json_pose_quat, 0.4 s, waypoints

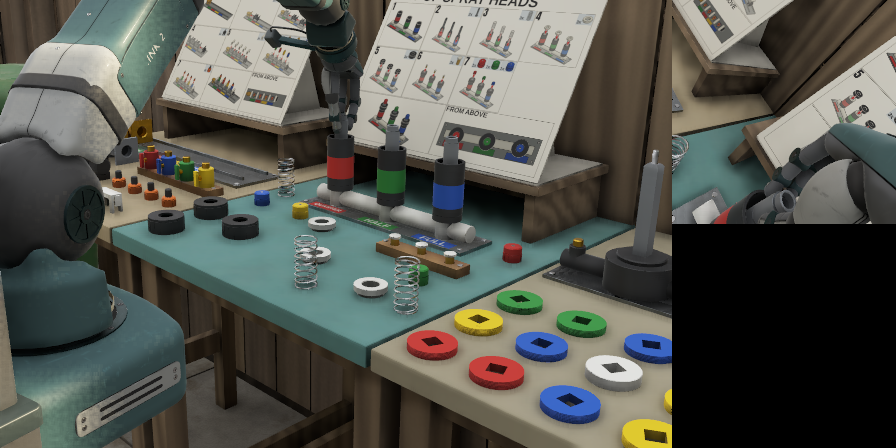R 768 165 147, 2 2 -100, 98 19 2, 13, tips 15 32 124, 24 59 125, 6 61 126. Base. Camera -337 -580 413, 78 53 -32, 57 -82 1
{"arm": {"position": [0.768, 0.165, 0.147], "rotation": [0.001, 0.637, 0.771, 0.012], "gripper": 0.013, "thumb": [0.015, 0.032, 0.124], "index": [0.024, 0.059, 0.125], "middle": [0.006, 0.061, 0.126]}, "base": [0.000, 0.000, 0.000]}

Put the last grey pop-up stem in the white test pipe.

{"arm": {"position": [0.767, 0.165, 0.153], "rotation": [0.001, 0.637, 0.770, 0.012], "gripper": 0.027, "thumb": [0.015, 0.020, 0.124], "index": [0.025, 0.072, 0.125], "middle": [0.006, 0.073, 0.125]}}
